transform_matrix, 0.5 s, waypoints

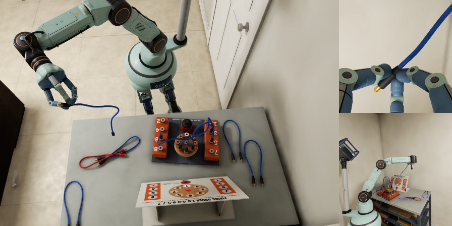R 396 -465 548, 96 21 -21, -9 87 49, 5, tips 0 -15 144, 4 7 143, -6 6 142. Base. Camera 906 -359 1213, -44 21 -87, 44 90 0
matrix: -0.282 -0.090 0.955 0.396 0.446 0.869 0.214 -0.465 -0.849 0.487 -0.205 0.548; gripper: 0.005; thumb: 0.000 -0.015 0.144; index: 0.004 0.007 0.143; middle: -0.006 0.006 0.142
base: 0.000 0.000 0.000

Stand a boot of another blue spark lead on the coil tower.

matrix: -0.411 -0.342 0.845 0.396 -0.102 0.938 0.330 -0.465 -0.906 0.049 -0.420 0.556; gripper: 0.038; thumb: 0.000 0.018 0.120; index: -0.030 -0.017 0.103; middle: 0.025 -0.015 0.108
